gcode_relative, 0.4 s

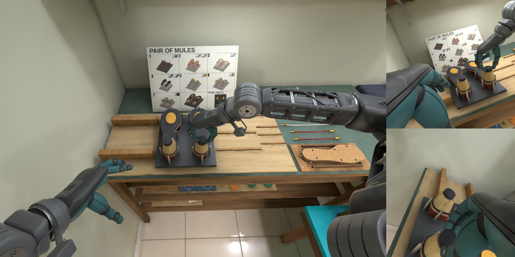R 443 -345 1019, 3 1 -100, 88 47 3, 26, tips 14 27 124, 24 67 125, 7 68 126, -10 43 56. L 437 -51 1107, -14 -39 -91, -70 69 -18, 96, tips 15 12 123, 21 -106 124, 4 -106 125, -13 -107 122. Head -46 50. Camera 213 -56 1521, 44 -46 -77, -72 -69 0

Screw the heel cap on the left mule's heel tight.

T1 G91 G1 X0.2 Y1.6 Z-0.1 A0.1 B0.5 C-34.7 S11.1
